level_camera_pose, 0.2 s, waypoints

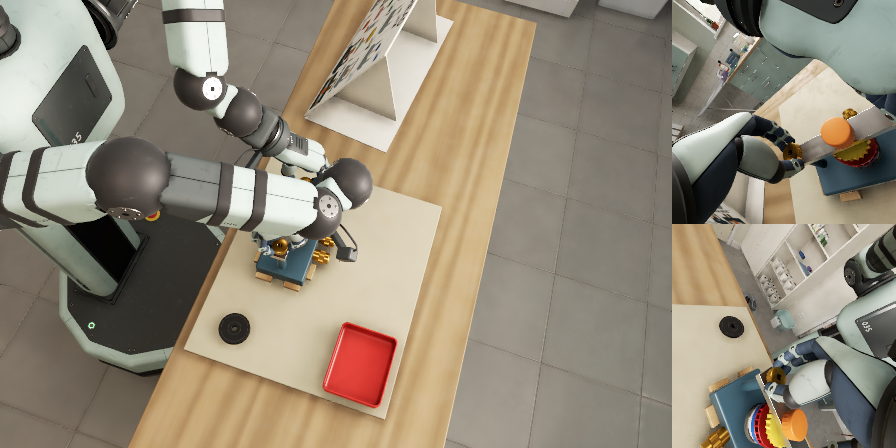R -48 806 343, -1 100 0, -100 -1 -7, 19, tips 14 23 104, 20 54 105, 5 56 105, -8 36 47. L -11 805 462, 0 100 -2, -100 0 -2, 19, tips 13 -23 105, 20 -55 106, 6 -55 105, -9 -35 47. Base. Camera 936, 5 90 43, 100 -5 0
R488701336499600500400499493019t500500500i500500500m500500500r500500500 L497701366500600498400500498019t500500500i500500500m500500500r500500500 B500500500

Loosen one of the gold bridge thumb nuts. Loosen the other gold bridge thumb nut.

R488701336499600500400499493004t500512497i498493498m500494498 L497701366499600499400499498005t501487496i499507498m500506498r500499500
